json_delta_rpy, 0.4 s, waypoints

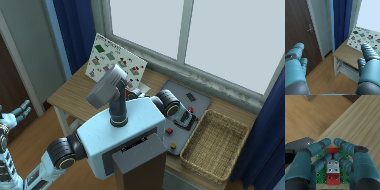R 393 -103 56, 20 58 -79, 95 -32 0, 4, tips 19 -10 131, 19 10 131, -19 10 131, -19 -9 131. L 346 341 512, 87 -40 -27, -43 -90 -6, 112, tips 19 66 131, 19 -66 131, -19 -66 131, -19 66 131. Base. Camera -564 265 1467, 55 -33 -76, -51 -86 0

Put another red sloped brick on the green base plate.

{"right": {"position": {"x": 0.0, "y": 0.9, "z": 1.5}, "rotation": {"roll": 0.3, "pitch": 0.0, "yaw": 0.1}, "thumb": {"thumb_x": 0.0, "thumb_y": -0.4, "thumb_z": 0.1}, "index": {"index_x": 0.0, "index_y": -0.2, "index_z": 0.0}, "middle": {"middle_x": 0.0, "middle_y": 0.2, "middle_z": -0.2}, "ring": {"ring_x": 0.0, "ring_y": -1.7, "ring_z": 0.0}}, "left": {"position": {"x": 0.9, "y": 0.2, "z": 0.1}}}
